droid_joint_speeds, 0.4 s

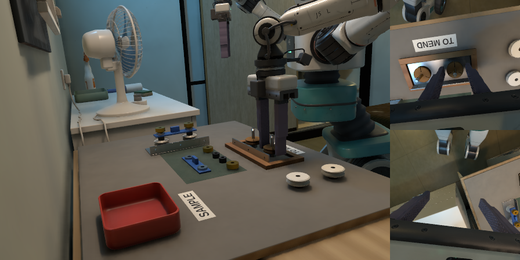R joints 131 10 -94 85 -50 97 -104, 372 8 253, 0 0 -100, 0 100 0, 128. L joints 47 119 -52 129 104 -77 45, 246 464 42, 0 0 -100, -51 86 0, 54. Torso joints 217. Base. Camera 295 1189 273, 17 -95 -24, -98 -16 -8

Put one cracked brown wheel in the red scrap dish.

[0.00, 0.00, 0.00, 0.00, 0.00, 0.00, 0.00, 0.00, 0.00, 0.00, 0.00, 0.00, 0.00, 0.00, 0.00, 0.99, 0.000, 0.000, 0.000, 0.000]
